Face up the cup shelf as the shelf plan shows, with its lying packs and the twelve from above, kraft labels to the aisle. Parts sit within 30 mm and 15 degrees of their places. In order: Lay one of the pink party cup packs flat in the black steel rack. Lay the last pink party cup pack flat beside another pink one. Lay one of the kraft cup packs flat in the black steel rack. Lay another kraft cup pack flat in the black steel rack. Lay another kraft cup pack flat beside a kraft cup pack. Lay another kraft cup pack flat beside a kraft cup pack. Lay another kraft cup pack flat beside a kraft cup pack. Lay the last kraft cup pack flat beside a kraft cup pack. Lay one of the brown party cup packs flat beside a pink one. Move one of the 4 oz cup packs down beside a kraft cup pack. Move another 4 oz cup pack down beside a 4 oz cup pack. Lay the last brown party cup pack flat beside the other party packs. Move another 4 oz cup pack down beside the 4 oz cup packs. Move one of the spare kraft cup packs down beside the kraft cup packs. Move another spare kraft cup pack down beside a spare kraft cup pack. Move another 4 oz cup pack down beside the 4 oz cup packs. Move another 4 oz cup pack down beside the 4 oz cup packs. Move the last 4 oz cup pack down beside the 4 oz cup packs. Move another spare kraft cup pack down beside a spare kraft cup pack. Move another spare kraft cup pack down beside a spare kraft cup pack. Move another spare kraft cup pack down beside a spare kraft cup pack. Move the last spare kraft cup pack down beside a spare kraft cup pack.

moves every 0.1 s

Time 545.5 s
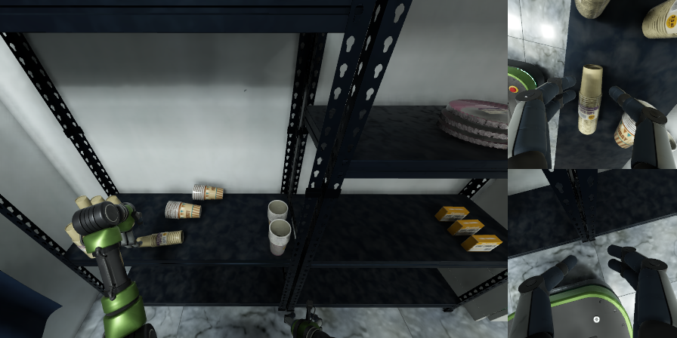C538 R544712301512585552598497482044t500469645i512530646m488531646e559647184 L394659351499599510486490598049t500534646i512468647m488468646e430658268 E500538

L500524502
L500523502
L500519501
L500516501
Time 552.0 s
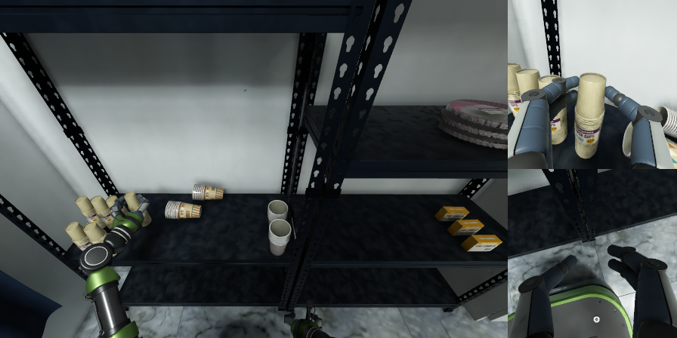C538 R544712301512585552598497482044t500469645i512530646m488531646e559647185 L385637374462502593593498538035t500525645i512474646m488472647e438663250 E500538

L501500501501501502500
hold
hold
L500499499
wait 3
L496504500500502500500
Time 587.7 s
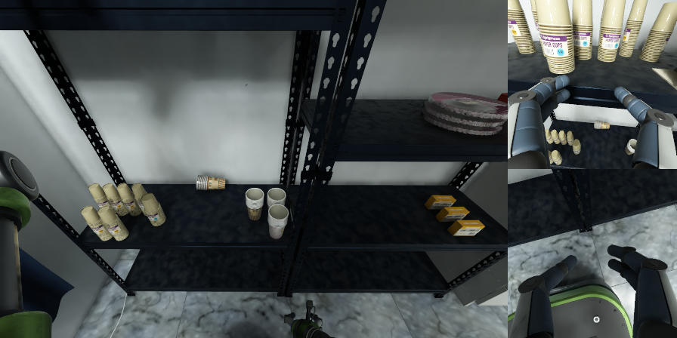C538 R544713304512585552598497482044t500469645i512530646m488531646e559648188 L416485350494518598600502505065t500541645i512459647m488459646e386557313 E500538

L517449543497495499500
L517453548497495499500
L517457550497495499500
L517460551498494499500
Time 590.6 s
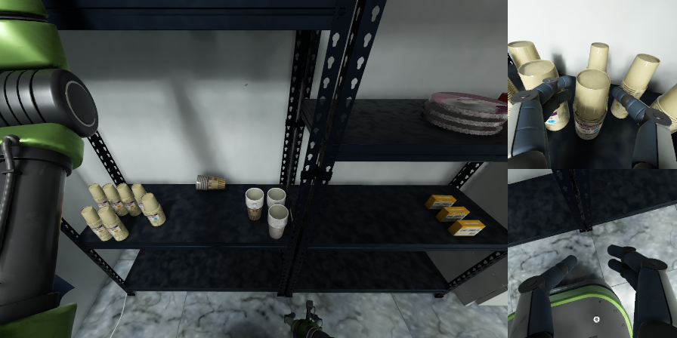C538 R544713304512585552598497482044t500469645i512530646m488531646e559648187 L424459397483526595598500517059t500538645i512462647m488462646e422528322 E500538

Lt500494500i500505500m500504500
Lt500497500i500503500
Lt500495500i500505500m500505500
Lt500496500i500505500m500505500
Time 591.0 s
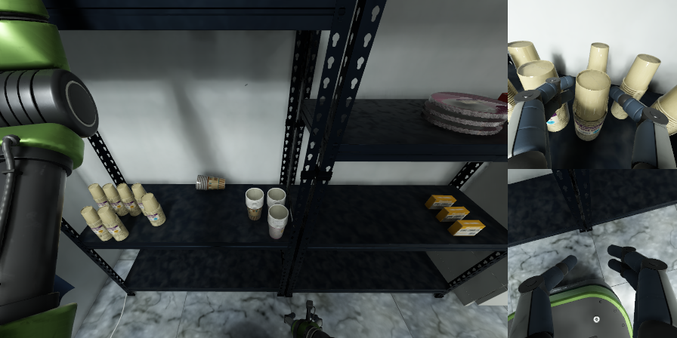C538 R544713304512585552598497482044t500469645i512530646m488531646e559648187 L424459397483526595598500518050t500533645i512467647m488466646e422528322 E500538

Lt500496500i500505500m500505500
Lt500501500i500505500m500499500
Lt500497500i500502500m500502500
Lt500491498i500506499m500506499
Lt500484496i500510498m500511498
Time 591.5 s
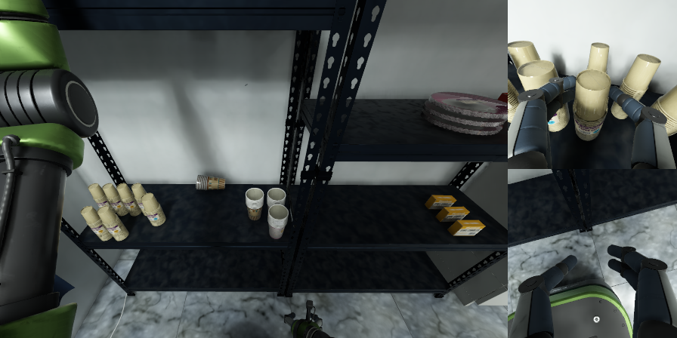C538 R544713304512585552598497482044t500469645i512530646m488531646e559648187 L424459397483526595598500518046t500531645i512470647m488468647e422528322 E500538

Lt500484496i500511497m500512498
Lt500485496i500513497m500513497
hold
Lm500513497
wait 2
L502490496500500499500
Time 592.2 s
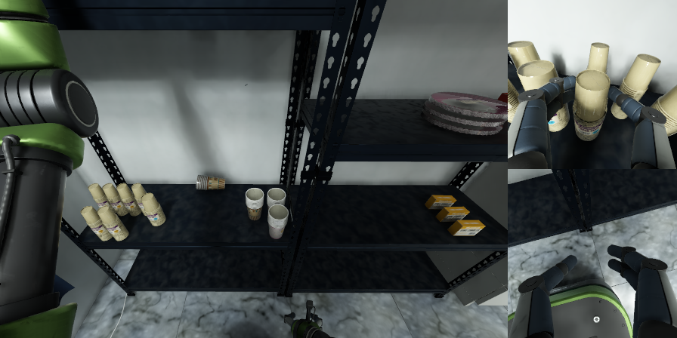C538 R544713304512585552598497482044t500469645i512530646m488531646e559648187 L424459397483526595598500518044t500530645i512470647m488468646e422528322 E500538

L503481490
L504474474500501499500
L503474457500502499500
L501480443500503499500
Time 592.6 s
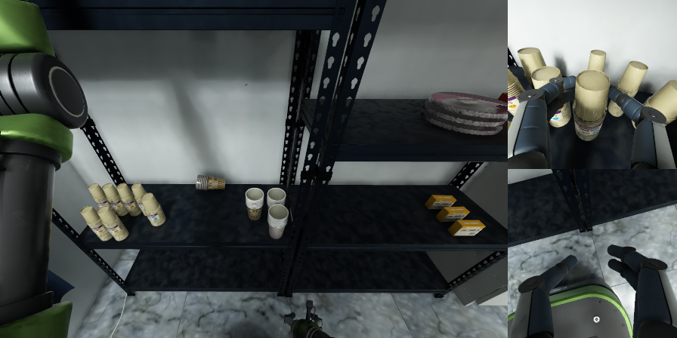C538 R544713304512585552598497482044t500469645i512530646m488531646e559648187 L425453391484526595599499517044t500530645i512470647m488468646e422522318 E500538

L497488435499503499500
L495495432498503499500
L494500430
L494504429498502500500
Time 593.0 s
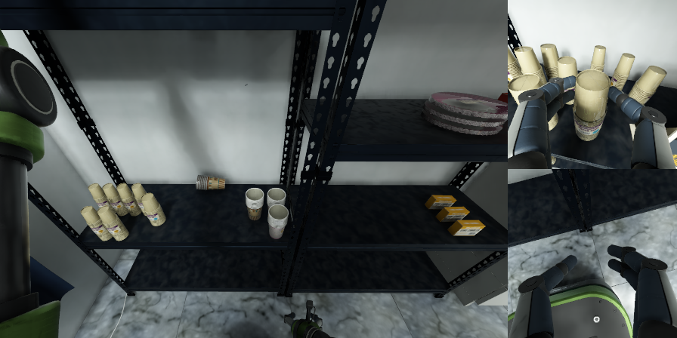C538 R544713304512585552598497482044t500469645i512530646m488531646e559648187 L424450369488528595599498513044t500530645i512470647m488468646e413521314 E500538

L493510430
L493521436497502501500
L492533444
L491547459497502501500
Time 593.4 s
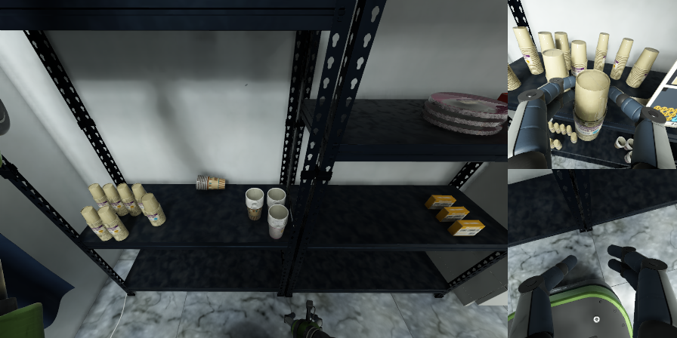C538 R544713304512585552598497482044t500469645i512530646m488531646e559648188 L422456347489529595599499512044t500530645i512470647m488468646e399523308 E500538

L490559473498502501500
L490566485498503501500
L490569492499503501500
L491569497500504501500
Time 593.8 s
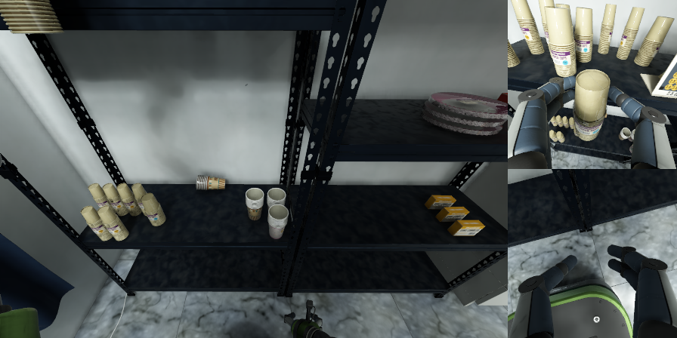C538 R544713304512585552598497482044t500469645i512530646m488531646e559648188 L418476341491530595600500509044t500530645i512470647m488468646e386540308 E500538

L492569500
L492569502500504500500
L493568504
L493568507500504500500
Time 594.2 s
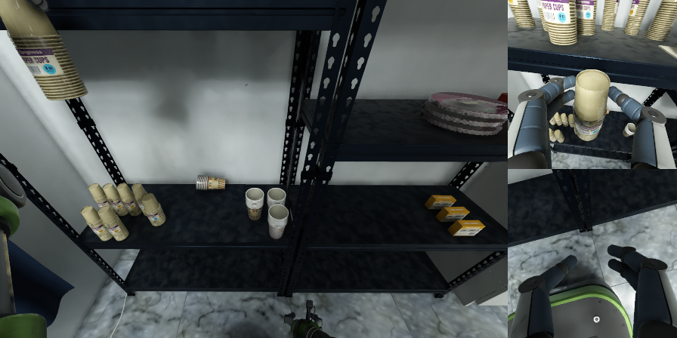C538 R544713304512585552598497482044t500469645i512530646m488531646e559648188 L415497341494529595600501506044t500530645i512470647m488468646e380564308 E500538

L493567509
L493567511500503500500
L494567512500503500500
L495567513500503500500
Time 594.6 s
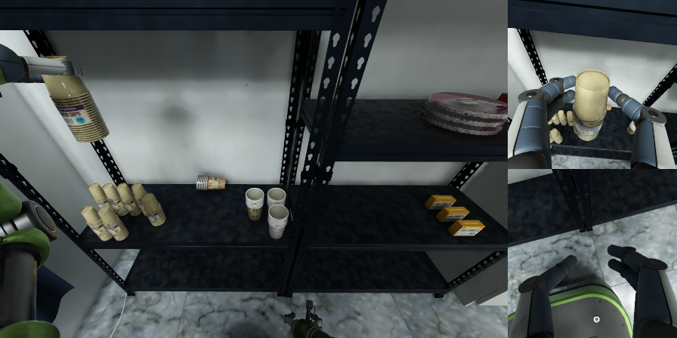C538 R544713304512585552598497482044t500469645i512530646m488531646e559648188 L412523345498528596600501502044t500530645i512470647m488468646e381590307 E500538

L496567513500503500500
L496567513500503500500
L496567513500503500500
L497567513
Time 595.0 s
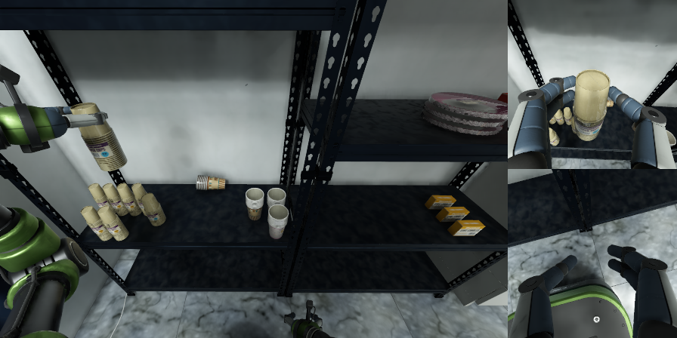C538 R544713304512585552598497482044t500469645i512530646m488531646e559648188 L411546350501528596600501499044t500530645i512470647m488468646e389616301 E500538

L498567513500502500500
L499567512500502500500
L499568512
L499568511500502499500
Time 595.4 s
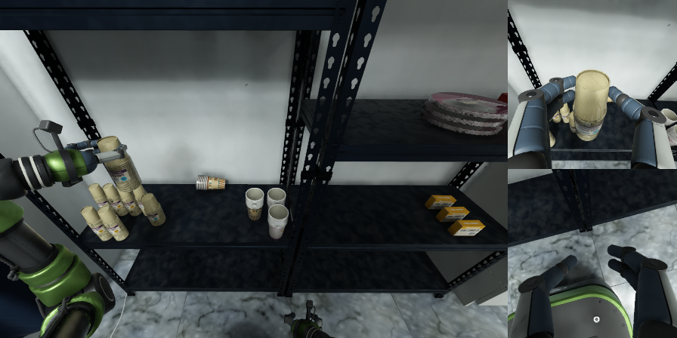C538 R544713304512585552598497482044t500469645i512530646m488531646e559648188 L410569355503528596600500497044t500530645i512470647m488468646e401638290 E500538

L500568511
L500568510
L501568510
L501568509
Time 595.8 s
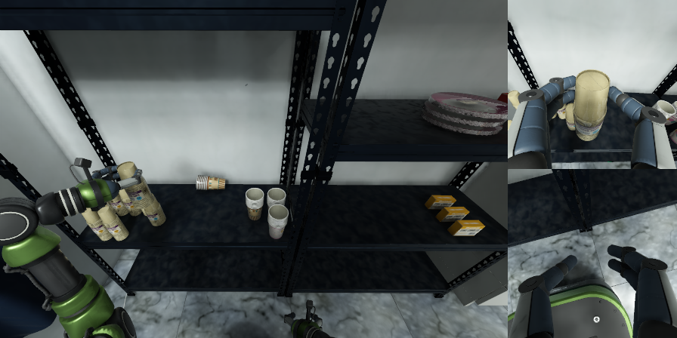C538 R544713304512585552598497482044t500469645i512530646m488531646e559648188 L409593359505527596600500495044t500530645i512470647m488468646e416653276 E500538

L502568509500501500500
L502568509
L503568509
L503566508
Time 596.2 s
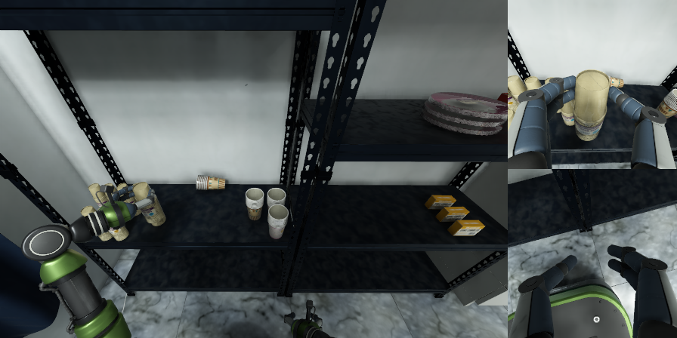C538 R544713304512585552598497482044t500469645i512530646m488531646e559648188 L410616363506527596600499494044t500530645i512470647m488468646e428661262 E500538

L503563507
L503555505
L503544504
L502528502
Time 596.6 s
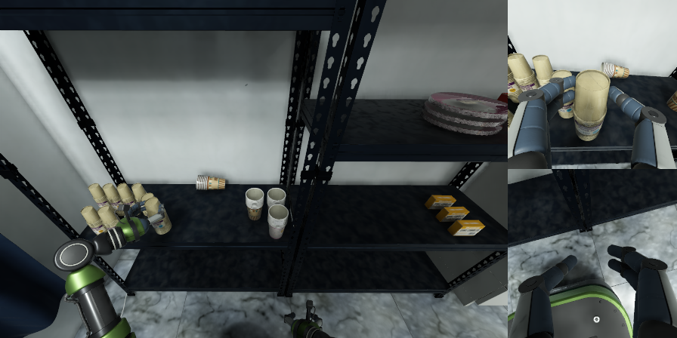C538 R544713304512585552598497482044t500469645i512530646m488531646e559648188 L411636365506527596600500494044t500530645i512470647m488468646e436664254 E500538

L501514501
hold
hold
hold
hold
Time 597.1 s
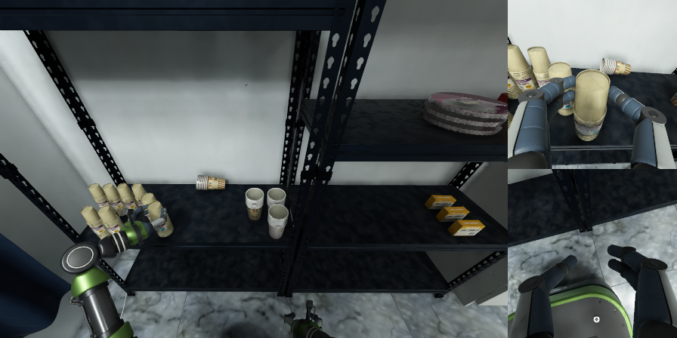C538 R544713304512585552598497482044t500469645i512530646m488531646e559648188 L411639365506527596600500494044t500530645i512470647m488468646e437664253 E500538

hold
hold
L500498500
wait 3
L501505500
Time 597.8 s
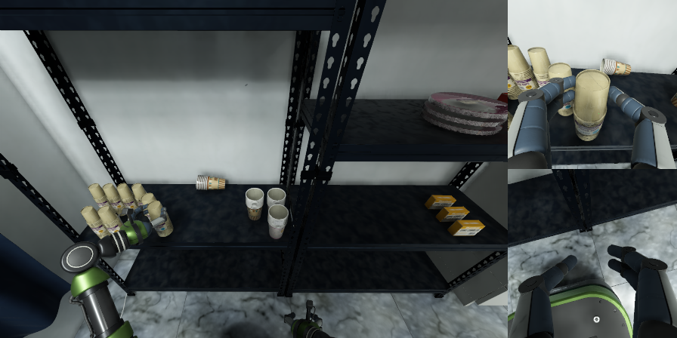C538 R544713304512585552598497482044t500469645i512530646m488531646e559648188 L411639366506527596600500494044t500530645i512470647m488468646e437664253 E500538

L501511499501499501500
L502515499
L501515499
L501513500
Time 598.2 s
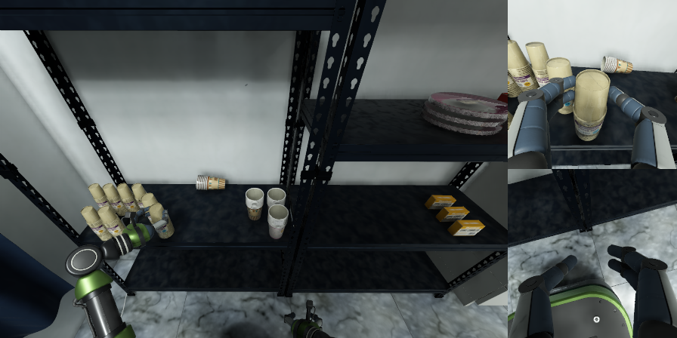C538 R544713304512585552598497482044t500469645i512530646m488531646e559648188 L411643366505527596600500495044t500530645i512470647m488468646e438664251 E500538

L500511500
L500509500
L500507499t500490498i500510497m500510498
Lt500496499i500503499m500503499
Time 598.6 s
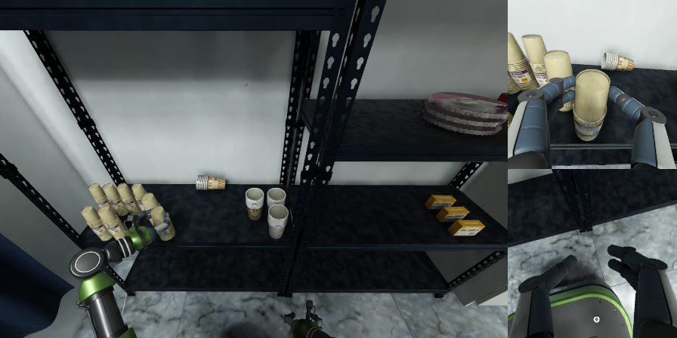C538 R544713304512585552598497482044t500469645i512530646m488531646e559648188 L411647366505527596600500495044t500530645i512471647m488468646e439664250 E500538

Lt500501500i500499500m500499500
Lt500502500i500498500m500498500
Lt500503500i500497500m500497500
Lt500504500i500496500m500496500
hold
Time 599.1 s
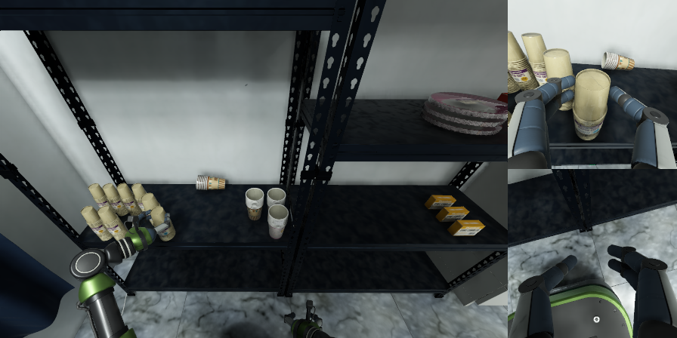C538 R544713304512585552598497482044t500469645i512530646m488531646e559648188 L411647366505527596600500495051t500534645i512467647m488465646e439664249 E500538

Li500496500m500499500
Lt500502500i500498500
L500499500501500500500
Lt500501501
Lt500501501
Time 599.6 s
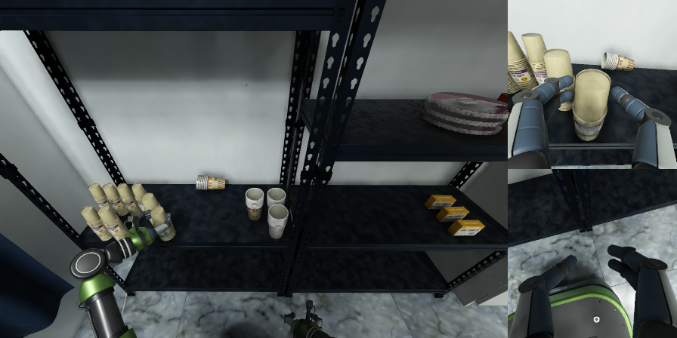C538 R544713304512585552598497482044t500469645i512530646m488531646e559648188 L411647366505526596600500495056t500537645i512464647m488464646e440664249 E500538

hold
hold
L501491493
L500482487500500501500t500504500i500495500m500496500
L500470483499501504500t500512500i500487500m500488500
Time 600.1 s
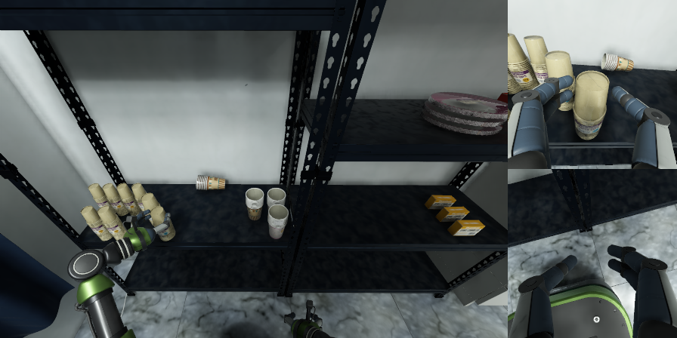C538 R544713304512585552598497482044t500469645i512530646m488531646e559648188 L411645364504526596600501495058t500538646i512464647m488463646e440665249 E500538

L501465487498503508500t500514500i500486500m500486500
L503469501497505513500i500489500
L505479517496506517500
L509490529496507520500
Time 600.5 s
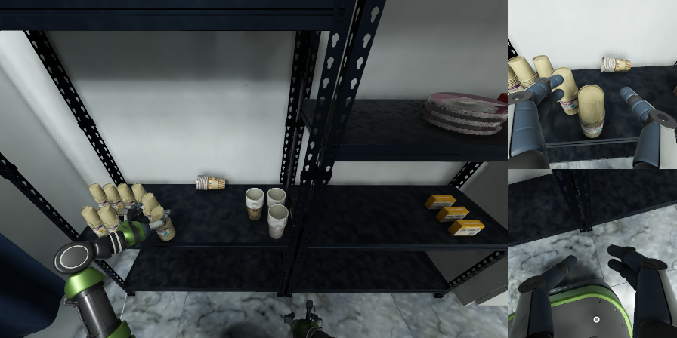C538 R544713304512585552598497482044t500469645i512530646m488531646e559648188 L411635363505530595599513491084t500551646i512450647m488450646e435664255 E500538

L511496535495508522500
L513500538495509522500
L514501539495509522500
L515503539495509522500
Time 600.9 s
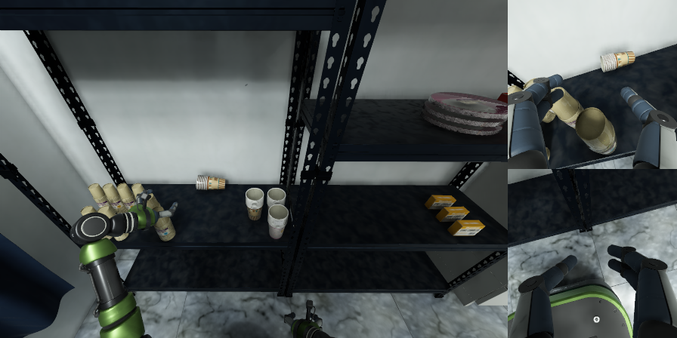C538 R544713304512585552598497482044t500469645i512530646m488531646e559648188 L415635376506536593591537480085t500552646i512449647m488450646e430660268 E500538

L515504539494508522500
L515505539494508522500
L515506539494508522500
L516507538495509522500
